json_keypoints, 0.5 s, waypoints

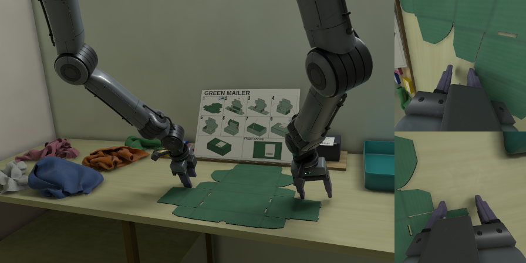R 433 -269 24, 38 -16 -91, -1 -99 17, 70. L 446 158 24, 47 0 -88, -88 0 -47, 38. Base. Camera -650 -366 525, 88 39 -26, 38 -92 -8
{"right": {"points": [387.4, -249.7, 132.9, 433.3, -224.7, 15.9, 432.8, -313.4, 31.3]}, "left": {"points": [389.1, 158.3, 130.3, 420.1, 158.3, 10.8, 471.1, 158.3, 38.0]}, "base": [0.0, 0.0, 0.000]}

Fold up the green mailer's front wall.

{"right": {"points": [350.8, -250.1, 131.6, 396.2, -225.4, 14.3, 395.8, -314.0, 30.0]}, "left": {"points": [353.2, 158.8, 129.0, 383.5, 159.1, 9.3, 434.9, 158.9, 36.4]}, "base": [-0.1, 0.1, 0.000]}
